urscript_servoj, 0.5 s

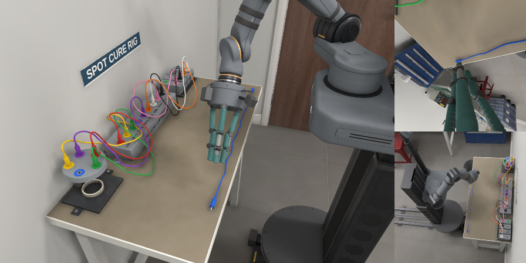R joints 66 -107 43 114 86 34 -64, 380 266 96, -2 62 -78, 13 -78 -62, 24. Torso joints 763. Base. Camera 234 837 632, 26 -75 -61, -95 -32 -1
servoj([1.1532, -1.8643, 0.7461, 1.9811, 1.5008, 0.5878, -1.1151])
rq_move(207)
set_torso([0.763])
set_base([0.000, 0.000, 0.0000])

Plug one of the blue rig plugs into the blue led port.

servoj([1.3145, -2.0022, 0.9227, 1.8898, 1.7069, 0.7098, -1.3106])
set_base([0.000, 0.000, -0.0001])
